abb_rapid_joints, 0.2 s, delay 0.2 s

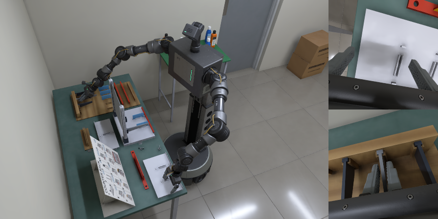R joints 67 47 -114 51 -3 -12 -64, 713 -585 894, 75 -20 -63, -26 -97 0, 15. L joints 86 50 -124 73 -37 8 -75, 599 458 908, 25 -15 -96, -26 -96 8, 110. Torso joints 861. Base. Camera 1158 1082 2428, -44 -55 -72, -80 60 3
T_ROB_R: MoveAbsJ [67.1,47.2,-114.0,50.9,-2.6,-12.4,-63.9], vmax, fine, tool0;
T_ROB_R: g_MoveTo 15.0;
T_ROB_L: MoveAbsJ [86.2,49.7,-123.7,73.2,-36.9,8.5,-75.3], vmax, fine, tool0;
T_ROB_L: g_MoveTo 109.6;
Set_torso [861.1];
Set_base [0.0,0.0,0.0];

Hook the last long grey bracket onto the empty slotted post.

T_ROB_R: MoveAbsJ [68.3,48.2,-114.0,53.0,-3.4,-13.2,-64.2], vmax, fine, tool0;
T_ROB_R: g_MoveTo 0.3;
T_ROB_L: MoveAbsJ [86.2,49.7,-123.7,73.3,-36.9,8.5,-75.3], vmax, fine, tool0;
Set_base [0.1,0.0,0.0];
